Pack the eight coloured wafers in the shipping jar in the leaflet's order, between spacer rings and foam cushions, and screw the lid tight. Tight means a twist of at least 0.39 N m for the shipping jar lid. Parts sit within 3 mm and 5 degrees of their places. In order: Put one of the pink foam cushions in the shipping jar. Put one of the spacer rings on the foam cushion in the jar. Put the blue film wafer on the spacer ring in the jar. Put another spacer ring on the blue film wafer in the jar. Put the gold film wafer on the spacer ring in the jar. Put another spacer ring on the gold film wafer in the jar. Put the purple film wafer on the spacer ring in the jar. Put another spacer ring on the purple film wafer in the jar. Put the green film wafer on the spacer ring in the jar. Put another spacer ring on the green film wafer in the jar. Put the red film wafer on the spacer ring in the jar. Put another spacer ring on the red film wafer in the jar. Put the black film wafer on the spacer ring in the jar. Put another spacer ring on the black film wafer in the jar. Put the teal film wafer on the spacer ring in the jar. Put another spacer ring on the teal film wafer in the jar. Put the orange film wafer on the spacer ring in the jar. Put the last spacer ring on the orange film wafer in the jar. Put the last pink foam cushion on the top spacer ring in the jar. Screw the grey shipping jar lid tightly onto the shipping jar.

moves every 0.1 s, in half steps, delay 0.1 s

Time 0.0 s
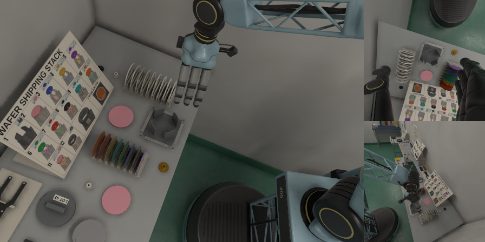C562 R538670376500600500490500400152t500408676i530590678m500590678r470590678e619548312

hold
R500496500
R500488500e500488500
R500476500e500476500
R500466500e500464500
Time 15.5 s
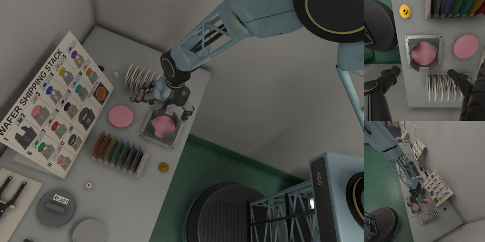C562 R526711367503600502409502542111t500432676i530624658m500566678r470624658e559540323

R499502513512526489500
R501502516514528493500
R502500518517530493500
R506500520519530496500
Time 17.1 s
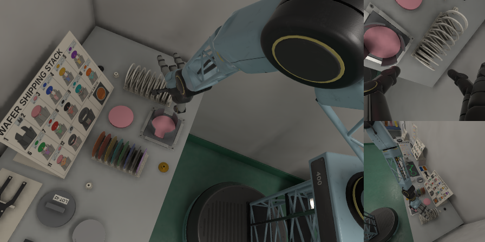C562 R532712388493589544475455586111t500431676i530623658m500566678r470624658e549545308

R507500522501514530500e559482598
R509500520500514532500e562486598
R507500522498512533500e565492599
R509500520494512533500e567496595
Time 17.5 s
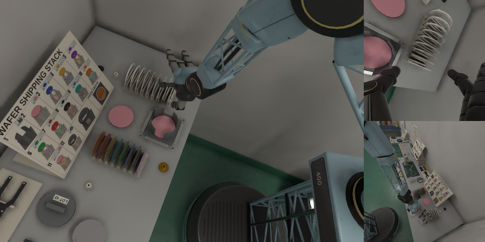C562 R533712392479585547495450587111t500431676i530623658m500566678r470624658e560541327

R509500520489512534500e571500594
R508500519488510535500e573504593
R510502518486510536500e577510592
R510504518481510537500e583514593
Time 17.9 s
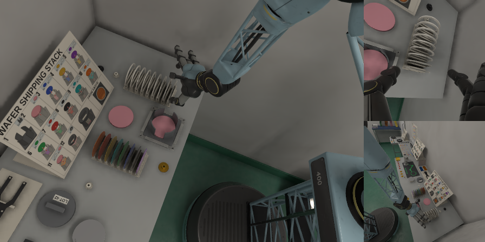C562 R534712396463581545514457589111t500431676i530623658m500566678r470624658e572541344

R509502520477510537500e586518591
R509502520473508538500e587520586
R510504518472508536500e588526580
R509510513473506531500e590532579
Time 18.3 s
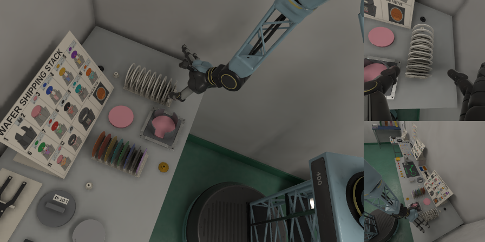C562 R535712400446576536530477593111t500431676i530623658m500566678r470623658e588544360

R506516513475504524500
R505532511480502516500
R503544508486500512500
R501544502493498507500
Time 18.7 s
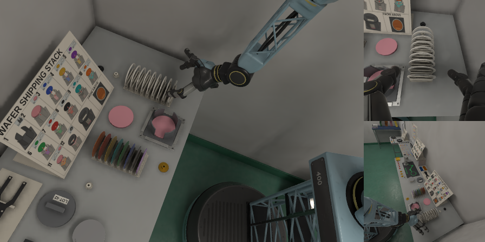C562 R536716402436572527535497593112t500431676i530623658m500566678r470623658e603551374

R503534501
R502518499498500501500
hold
hold
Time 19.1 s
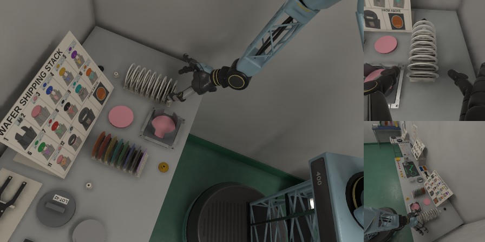C562 R536722402434571525535500594112t500431676i530623658m500566678r470623658e606559380

hold
R499500498
R499504498
R499518498
R499534498
R499548498
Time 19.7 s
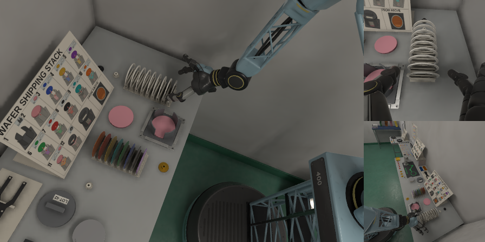C562 R536724402434571525535500594112t500431676i530623658m500566678r470623658e605561381

R500552500
R500544500
R500530500
R500514500
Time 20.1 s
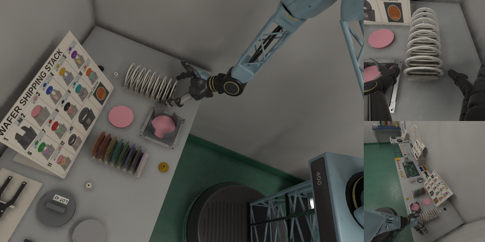C562 R536733402434571524535500594112t500431676i530623658m500566678r470623658e603570384

hold
hold
hold
R502502499t500506500m500497500
R502506499t500507500m500493500
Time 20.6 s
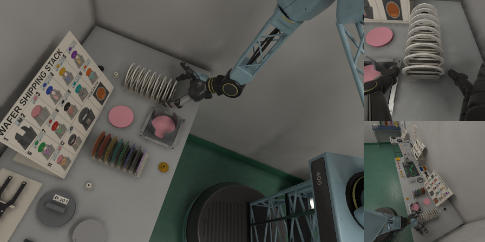C562 R536735402434571525535500594111t500431676i530623658m500566678r470623658e603572385

Rm500495500
Rt500502500m500495500
Rt500501500m500495500
hold
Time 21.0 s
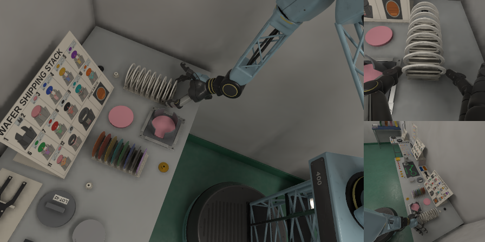C562 R536736402434571525535500594100t500437676i530623658m500560678r470623658e602573385

Rt500503500
Rt500504500
Rt500501500m500498500
R500498500t500501500i500499501m500496500r500499501
R500490500t500501500i500497502m500495500r500497502
R500478500t500502500i500497503m500495500r500497503
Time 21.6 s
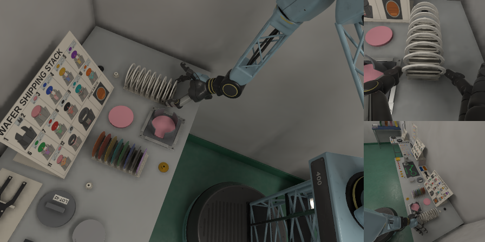C562 R536736402434571525535500594096t500438676i530623658m500557678r470623658e603572385

R499458498t500503500i500497502r500497502
R501442497i500495504r500495504e509444477
R500428500502498499500
R501426497503494498500i500496503r500496503
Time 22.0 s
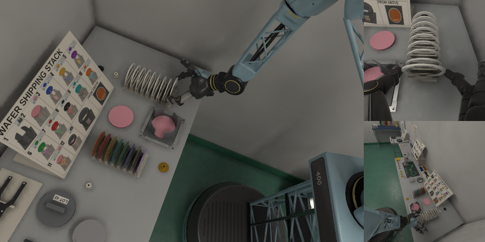C562 R536728402434571525535500594095t500438676i530619662m500556678r470619662e604565382

R498432494513484494500
R497446488524470489500
R492466481543450481500
R492482474555434474500
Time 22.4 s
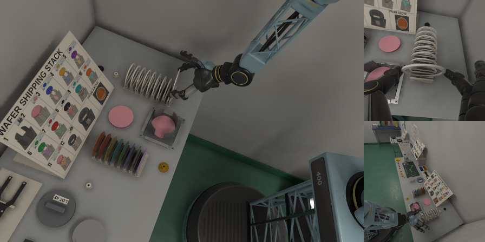C562 R536714400435572524524490597095t500438676i530615665m500556678r470615665e604551375

R489494466561426473500
R489496462561426473500
R490500456559426472500
R487500453557426473500
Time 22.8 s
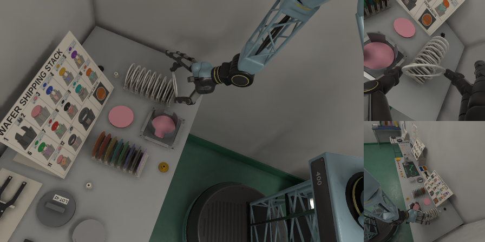C562 R534712394436574522471451582095t500438676i530615665m500556678r470615665e587546362

R486500451558426475500
R488498450558424475500
R490500449558424475500e414504406
R488500450556424476500
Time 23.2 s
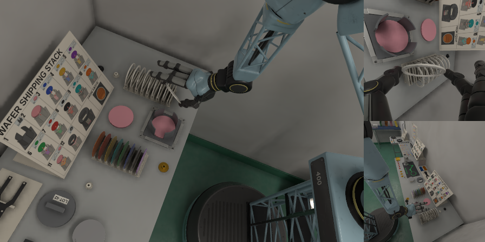C562 R532712384439577519428436529095t500438676i530615665m500556678r470615665e570545346

R488500450556424476500
R489500452556422476500
R490502453556420476500
R492508457556418476500
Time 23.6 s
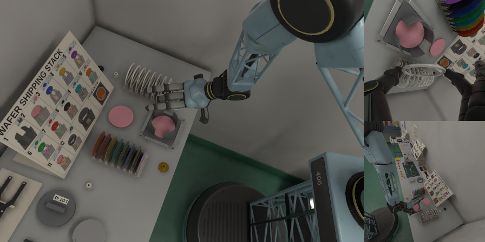C562 R530712374442580517422452460095t500438676i530615665m500556678r470615665e555547326

R492516464557416478500
R494532473550426481500
R494548480537442487500
R497552488523464491500
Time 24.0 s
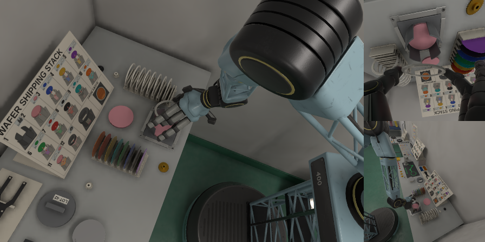C562 R528715366445582515457488410095t500438676i530615665m500556678r470615665e541556307

R499544496511484495500
R501528497504496499500
hold
hold
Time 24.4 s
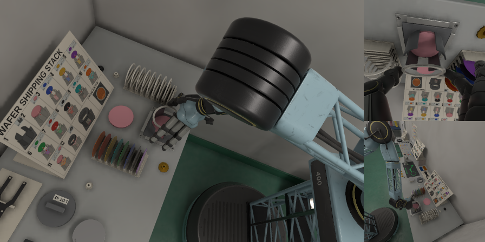C562 R528724365446583515473500404095t500438676i530615665m500556678r470615665e534567303

hold
hold
R500502500
R499506498
R499512498
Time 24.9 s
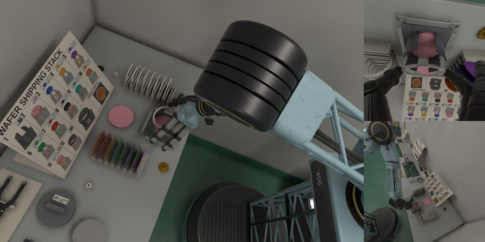C562 R528725365446583515473500404095t500438676i530615665m500556678r470615665e534568303

R500518500
R500528500
R500538500
R502548499502500503500
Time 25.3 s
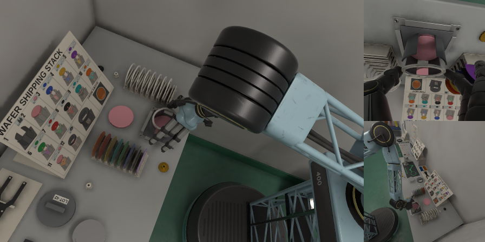C562 R528728364446583515473500404095t500438676i530615665m500556678r470615665e533572304

R503554501503500508500
R502552499505500518500
R504544499505498525500
R504530499506500523500
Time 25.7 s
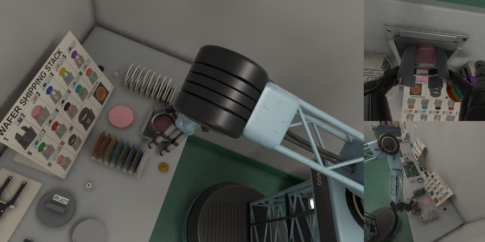C562 R528739364441579517473500404095t500438676i530615665m500556678r470615665e529585307

R504518499506500515500
hold
hold
hold
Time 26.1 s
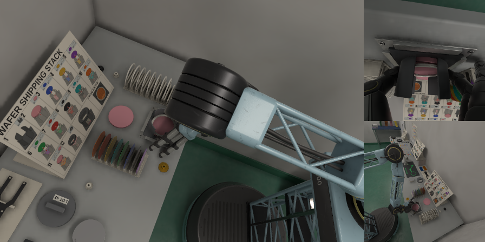C562 R528743364433571519473501404095t500438676i530615665m500556678r470615665e528596311

hold
Rt500497500i500499500m500503500r500497502
hold
Rt500497500
Rt500497500m500503500r500497502
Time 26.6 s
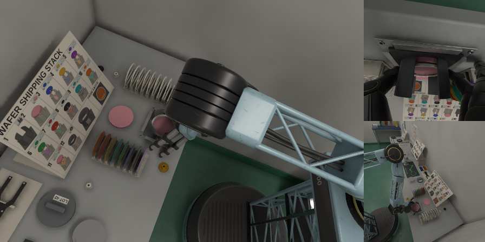C562 R528743364432571519473501404098t500436676i530613665m500558678r470613666e528596311

Rt500497500m500503500
Rt500497500m500503500r500497502
Rt500497500m500503500r500497502
Rm500503500
Rt500498500m500503500r500497502
Rt500498500m500503500r500497502
hold
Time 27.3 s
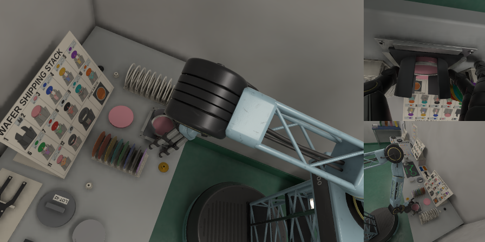C562 R528743364432571519473501404109t500432676i530613665m500564678r470607670e528596311

Rm500502500r500497502
R500498500
R500484500r500497502
R500462500
R500428500t500500499r500497501
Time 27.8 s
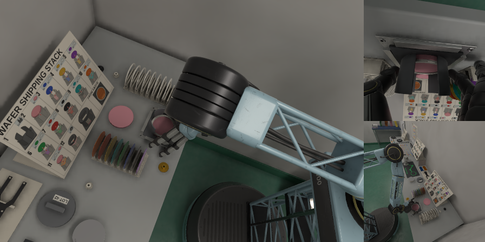C562 R528741364432571519473501404112t500431676i530613665m500566678r470604672e528595310

R500400500498500501500t500501500r500497501e516408474
R498390497492508503500r500497501e521396464
R495394493483516504500r500497501e533388470
R488412486468534510500r500497501e549382498
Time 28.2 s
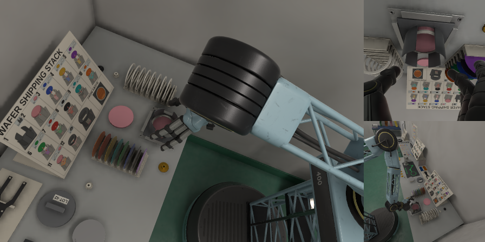C562 R528721364432571519470497405111t500431676i530614665m500566678r470600674e531578305

R481436479450554515500r500497501e560386524
R473464470435570518500r500497501
R467486462425578522500r500498501
R460498452422582524500
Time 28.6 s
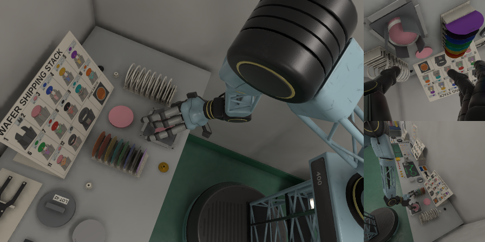C562 R523710359433571521437460433111t500432676i530614665m500566678r470596675e542555308

R457500447421584522500
R452498443421582522500r500499501
R451498442422582524500r500498501
R452500443423582526500
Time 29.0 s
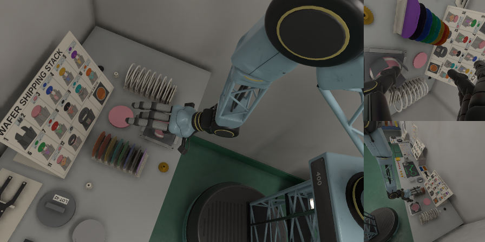C562 R514710348433571522429430510111t500432676i530614665m500566678r470595676e551546317

R452500443423582526500r500497501
R453498445421582527500
R456500446421582527500
R462508455424582527500
